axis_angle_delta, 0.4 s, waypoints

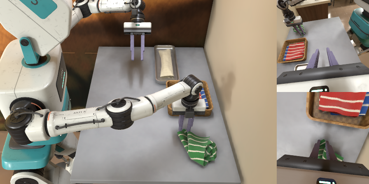R 634 -112 17, 0 -1 -100, 99 -10 0, 24. L 462 211 178, -8 -70 -70, -99 11 0, 33. Base. Camera 357 -829 938, 8 72 -68, 99 -10 0

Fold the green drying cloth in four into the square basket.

right position: 0.0 -0.1 -0.4
left position: 0.0 0.0 0.0
base: 0.0 0.0 0.0
